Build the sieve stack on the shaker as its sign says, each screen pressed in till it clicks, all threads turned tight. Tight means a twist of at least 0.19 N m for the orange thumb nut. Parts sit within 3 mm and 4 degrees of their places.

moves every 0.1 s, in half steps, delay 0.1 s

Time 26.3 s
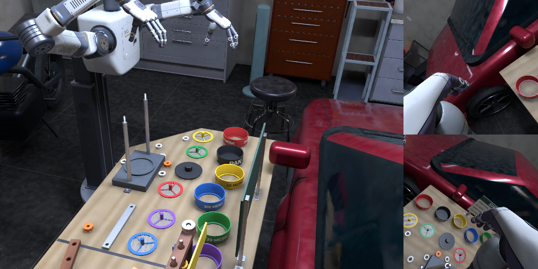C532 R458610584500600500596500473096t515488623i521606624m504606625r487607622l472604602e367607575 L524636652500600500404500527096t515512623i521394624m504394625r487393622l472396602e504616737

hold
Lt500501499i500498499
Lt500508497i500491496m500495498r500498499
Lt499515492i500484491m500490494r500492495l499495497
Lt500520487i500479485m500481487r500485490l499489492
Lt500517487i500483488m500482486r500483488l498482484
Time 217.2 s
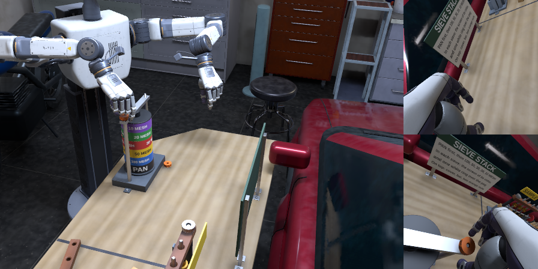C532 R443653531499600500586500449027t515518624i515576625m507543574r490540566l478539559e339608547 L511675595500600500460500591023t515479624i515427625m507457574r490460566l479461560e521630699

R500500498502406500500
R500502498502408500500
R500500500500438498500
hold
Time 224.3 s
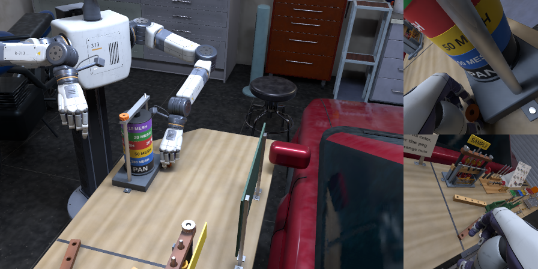C532 R417653506499600500540500408027t515518624i515576625m506544574r490540566l478539560e326613549 L474724563500600500527500596015t515475625i515434626m507457574r490460566l479461560e510655661

L500498500t501490498i502510497m500500497r500500497l500500497
L500484500t501486497i502513496
L500464500500496500500t501486496m500500497r500500497
L502446502500488500500t501485496i502514496m500500497r500500497l501500498e509464506
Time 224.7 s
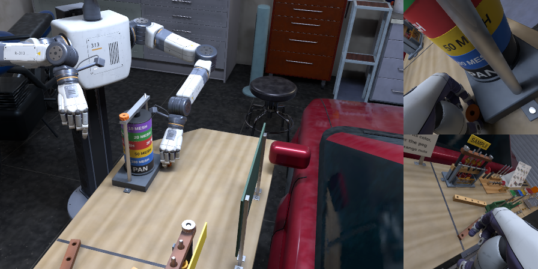C532 R417653506499600500540500408027t515518624i515576625m506544574r490540566l478539560e326613549 L474722563500600500527500596013t515474625i516436625m507457572r490460564l479461557e510655661

L503432507500478500500t501486496m500500497l501499498e512454511
L504418511500470500500m500500497r500500497l501499498e513450515
L504408513500466500500t501487497m500500497r500500497l500500498e511450514
L504404513500464500500e507446507
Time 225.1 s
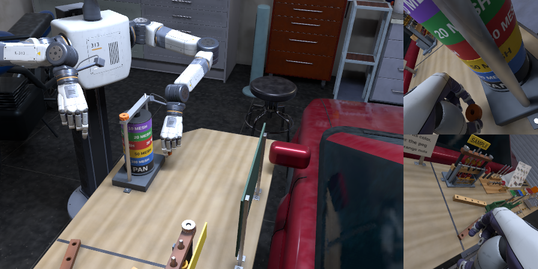C532 R417653506499600500540500408027t515518624i515576625m506544574r490540566l478539560e326612549 L475708564500600500513500599013t515474624i516435626m507456568r490460561l479460555e512646663

L503402515502464500500m500500497r500499497l500500498e503446505
L499402516502464500500e500446502
L497402516500464500500e496438501
L495404515500464500500m500499498r499499499l500499499
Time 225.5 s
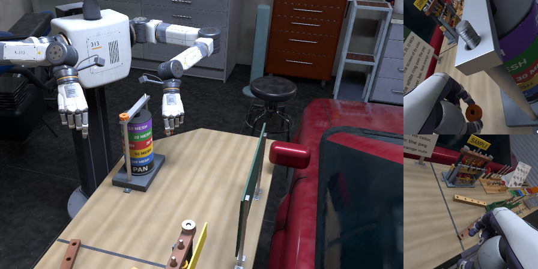C532 R417653506499600500540500408027t515518624i515576625m506544574r490540566l478539560e326612549 L475687568500600500486500599013t515474624i516436626m507456565r491459557l479460553e513635665

L491402515502466500500
L483402513502466500500
L475404513502464500500r500499499l500499499
L463410511500464500500e467432473
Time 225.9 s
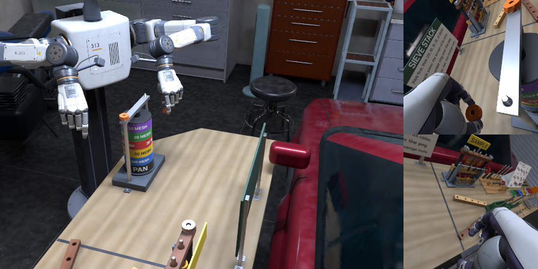C532 R417653506499600500540500408027t515518624i515576625m506544574r490540566l478539560e326613549 L474666571499600500461500592013t515474624i516436626m507455563r490458557l478459552e511622663

L451418509500466498500e458430467
L442440503502470498500
L439466500502474500500
L447486498500480500500
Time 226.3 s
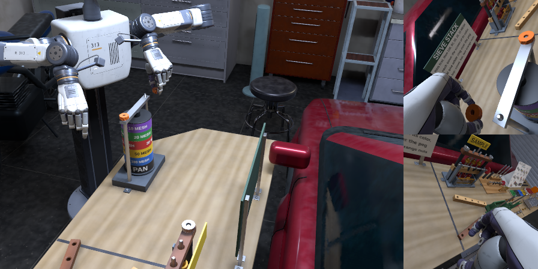C532 R417653506499600500540500408027t515518624i515576625m506544574r490540566l478539560e326613549 L464649573500600500439500579013t515474624i516436626m507455563r490457556l478458551e502609657

L462500497500486500500
L480502498
hold
hold
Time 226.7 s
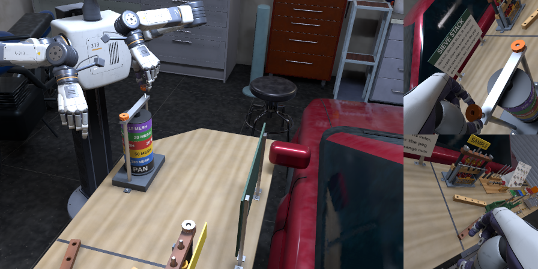C532 R417653506499600500540500408027t515518624i515576625m506544574r490540566l478539560e326613549 L455648572500600500430500572013t515474624i516436626m507455563r490457556l478458551e496605651

hold
hold
Lt502486496r500499500
L500506498
L501514496500500498500
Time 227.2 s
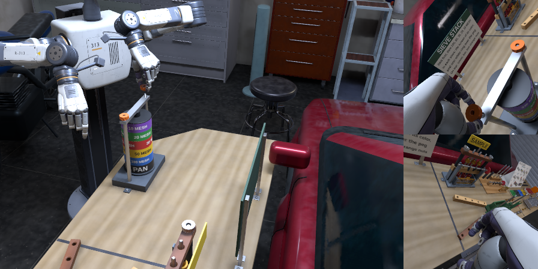C532 R417653506499600500540500408027t515518624i515576625m506544574r490540566l478539560e326613549 L455648573500600500431500572013t515474624i516436626m507455563r490457556l478458551e496605651

L500518498501500496500
L500516498
L500514500
L500516500
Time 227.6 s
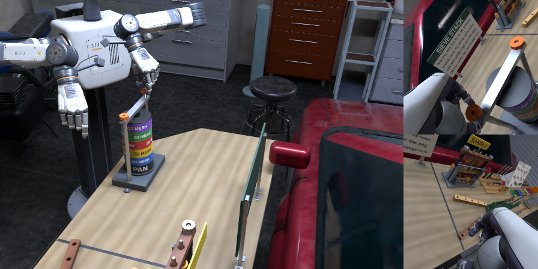C532 R417653506499600500540500408027t515518624i515576625m506544574r490540566l478539560e326613549 L455651572502600500431501572013t516474624i516436626m507455563r490457556l478458551e496607650

L500514500
hold
hold
hold
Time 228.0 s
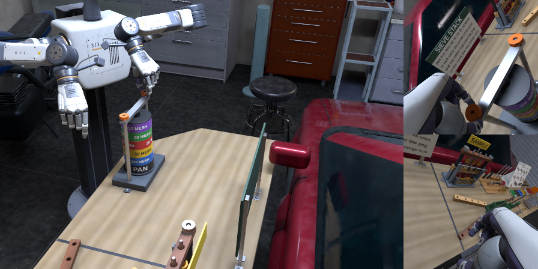C532 R417653506499600500540500408027t515518624i515576625m506544574r490540566l478539560e326613549 L455653572502600500431501572013t515474624i516436626m507455563r490457556l478458551e496608649

Lt501493499i501507499
Lt501500500i500500501
Lt500502500i500498500
Lt500504500i500496499
Lt500510500i500488499m500500502r500501502l500501501
Lt500513500i500486500m500500506r500504504l501502505
Lt500507500i500490500m500502507r500501505l500501503
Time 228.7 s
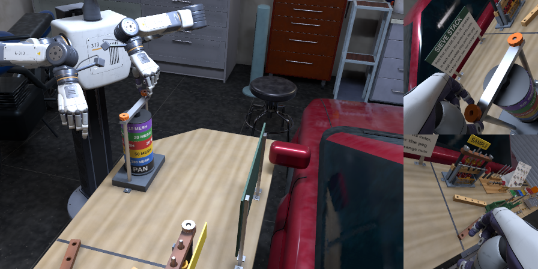C532 R417653506499600500540501408027t515518624i515576625m506544574r490540566l478539560e326613549 L455653572502600500431501572021t515479624i515430625m507455563r490457556l478458551e496608649

Li500497500m499501507r500501503l501502504
Lm499500505r500499504l501502503
hold
L485498505m500500502r500499503l500500502
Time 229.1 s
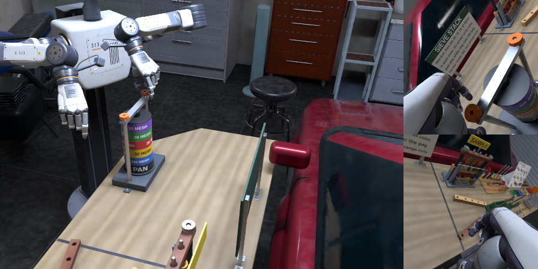C532 R417653506499600500540500408027t515518624i515576625m506544574r490540566l478539560e326613549 L455653572502600500431501572033t515486624i515421626m506457572r490459561l479461556e496608649

L457496514500500502500r500500502
L445496522499500504500l500500501e482486488
L454498528r500501501l500500502
L477500534r500501501
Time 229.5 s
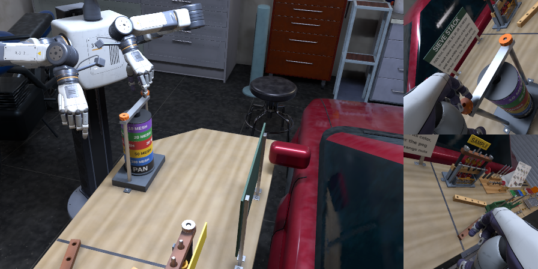C532 R417653506499600500540501408027t515518624i515576625m506544574r490540566l478539560e326613549 L448653574500600500431500572034t515486624i516417626m506457574r490459565l479461558e494606648

L502500543i499505499
L523500537i498503499
L541502520
L545504499i498496500
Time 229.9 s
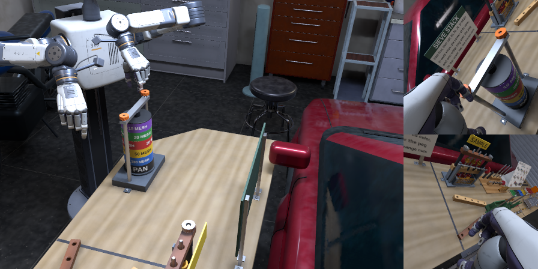C532 R416653506500600500540500408027t515518624i515576625m506544574r490540566l478539560e326613549 L446653582500600500431500572030t515486624i516426625m506457574r490460566l478461560e496606650

L540504475i498493501
L520504459i499491501
L497504455i499490501
L473502462i501495500
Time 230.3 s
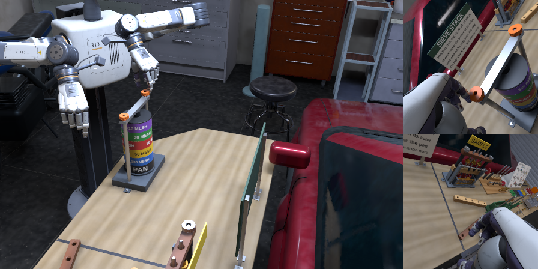C532 R417653507499600500540500409027t515518624i515576625m506544574r490540566l478539560e326613549 L454653580500600500430500572032t515486624i513422625m506457574r490460566l478461560e499607653

L459500482
L460500506i502503500e480488486
L470500529i502506500
L490500539i501507500
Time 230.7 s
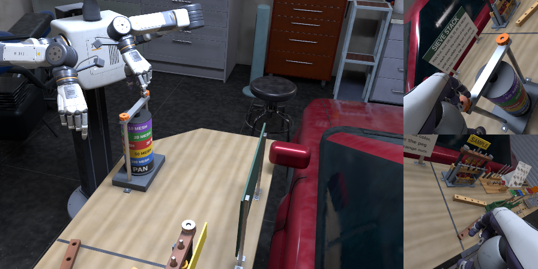C532 R416653506499600500540501408027t515518624i515576625m506544574r490540566l478539560e326613549 L447653575500600500431500572036t515486624i515414625m506457574r490460566l478461560e494606647

L515500540i499508500
L535500531
L547502511
L543504486i498496501
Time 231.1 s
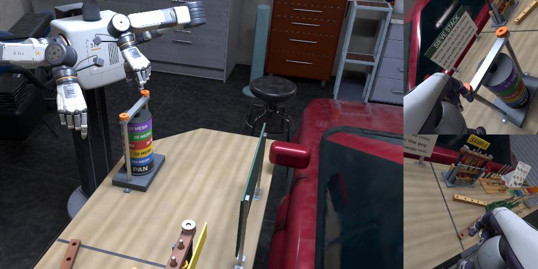C532 R416653506500600500540500408027t515518624i515576625m506544574r490540566l478539560e326613549 L447653582500600500431500573030t515486624i516426625m506457574r490460566l478461560e497606651

L531504465i498492501
L509504455i499489501
L485502454i500490500
L463502470
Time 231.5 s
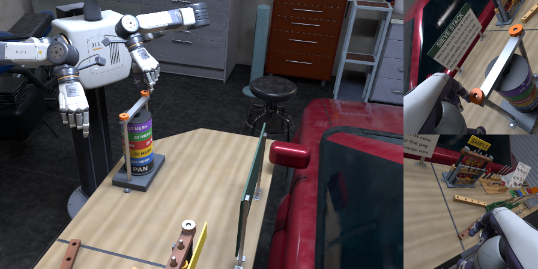C532 R417653507499600500540500409027t515518624i515576625m506544574r490540566l478539560e326613549 L454653579500600500430500571033t515486624i513420626m506457574r490460566l478461560e498608652

L456500495i502501500
L464498519i502504500
L481498535i501506500e500486508
L502500539i500507500
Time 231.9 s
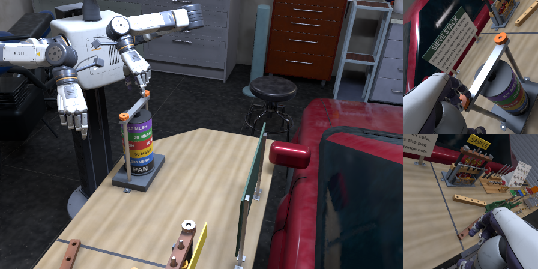C532 R416653506499600500540501408027t515518624i515576625m506544574r490540566l478539560e326613549 L446653576500600500431500572036t515486624i516414625m506457574r490460566l478461560e494607647

L526500536i499506500
L543500521i498502500
L549502499i498498500
L539504477i498495500
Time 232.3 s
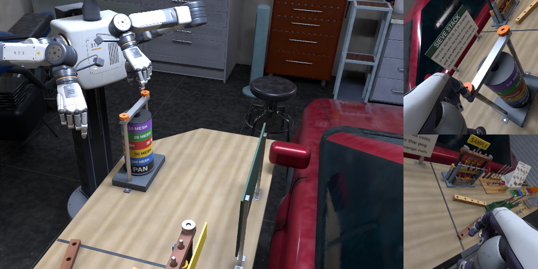C532 R416653506500600500540500408027t515518624i515576625m506544574r490540566l478539560e326613549 L448653583500600500431500572029t515486624i517427625m506457574r490460566l478461560e497606652

L520504459i498491500
L497502453i499489501
L472500458i500492500
L459500480
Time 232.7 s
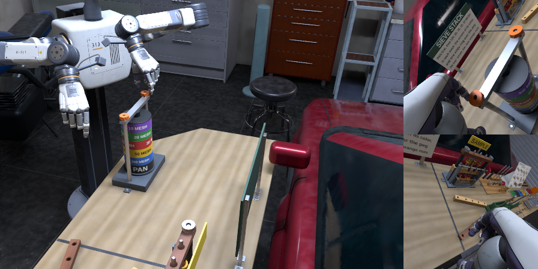C532 R417653507499600500540500409027t515518624i515576625m506544574r490540566l478539560e326613549 L453653577500600500430500571034t515486624i513418625m506457574r490460566l478461560e497607651

L458500506i502503500
L472500529i502505500
L492500541i501506500
L515500540i500507500e517492526
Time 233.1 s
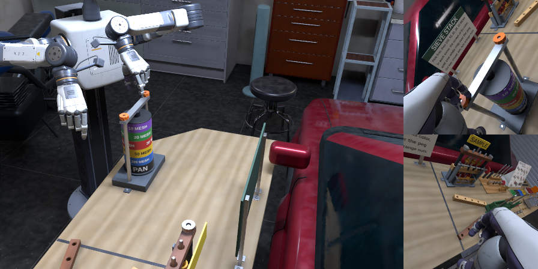C532 R416653506499600500540501408027t515518624i515576625m506544574r490540566l478539560e326613549 L445653577500600500431500572035t515486624i516415625m506457574r490460566l478461560e494607647

L535500529
L549500512i498500500
L557502491i498496501
L543504466i498493501
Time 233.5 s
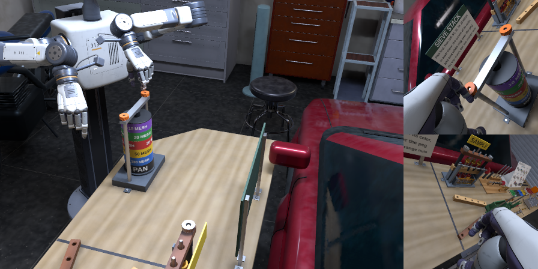C532 R416653507500600500540500408027t515518624i515576625m506544574r490540566l478539560e326613549 L449653583500600500431500572029t515486624i516427625m506457574r490460566l478461560e498606653

L517504444i499493501
L498502449i499496500
L493498472i500499500
L499498496i501501499
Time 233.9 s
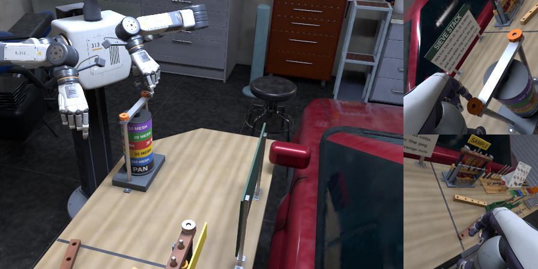C532 R417653506499600500540501408027t515518624i515576625m506544574r490540566l478539560e326613549 L454654574499600501431499572033t515486624i514420626m506457574r490460566l478461560e497608650

hold
hold
hold
L498500498
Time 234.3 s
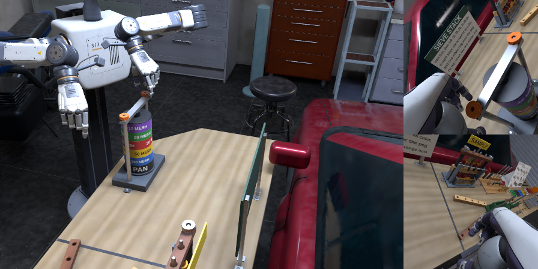C532 R417653506499600500540500408027t515518624i515576625m506544574r490540566l478539560e326613549 L454653574500600500431500572032t515486624i515421625m506457574r490460566l478461560e497608650

L498500498
hold
hold
hold
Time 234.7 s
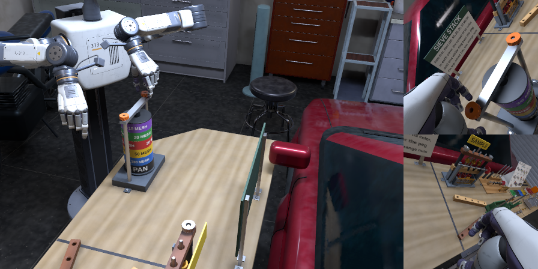C532 R417653506499600500540500408027t515518624i515576625m506544574r490540566l478539560e326613549 L454653573500600500431500572032t515486624i515421625m506457574r490460566l478461560e497609650

hold
L493500507
L485500513
L472498507
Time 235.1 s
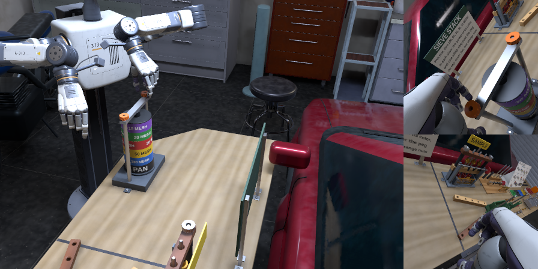C532 R417653506499600500540500408027t515518624i515576625m506544574r490540566l478539560e326613549 L453653574500600500431500572032t515486624i515421625m506457574r490460566l478461560e497608650

L464500499
L462500507e480488486
L467500524i500506500
L484500538
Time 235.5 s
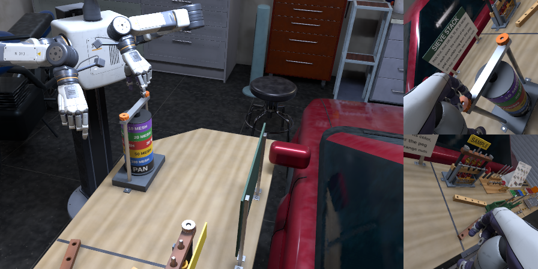C532 R417653506499600500540501408027t515518624i515576625m506544574r490540566l478539560e326613549 L447653575500600500431500572034t515486624i516417625m506457574r490460566l478461560e494607647

L506500542i499506500
L528500532
L542500516i498500501
L542502492i498497501
